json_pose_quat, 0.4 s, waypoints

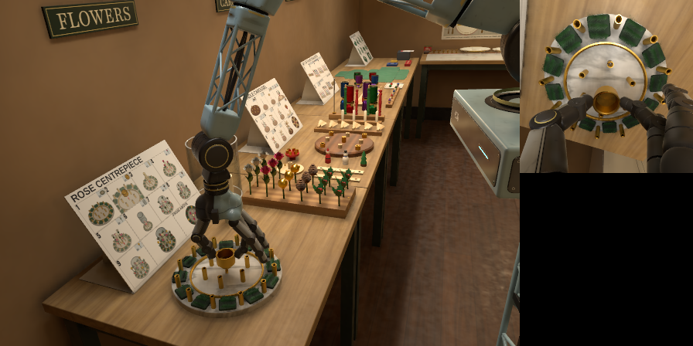R 697 4 91, 0 0 -100, -99 -16 0, 44, tips 0 -35 176, 30 101 173, 0 33 178, -30 100 174. Camera 377 817 692, 23 -88 -41, -97 -22 -7
{"arm": {"position": [0.697, 0.004, 0.091], "rotation": [0.000, -0.763, 0.646, -0.002], "gripper": 0.044, "thumb": [0.000, -0.035, 0.176], "index": [0.030, 0.101, 0.173], "middle": [0.000, 0.033, 0.178], "ring": [-0.030, 0.100, 0.174]}}

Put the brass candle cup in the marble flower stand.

{"arm": {"position": [0.696, 0.005, 0.089], "rotation": [0.001, -0.763, 0.647, -0.002], "gripper": 0.030, "thumb": [0.000, -0.030, 0.174], "index": [0.030, 0.102, 0.173], "middle": [0.000, 0.025, 0.176], "ring": [-0.030, 0.101, 0.174]}}
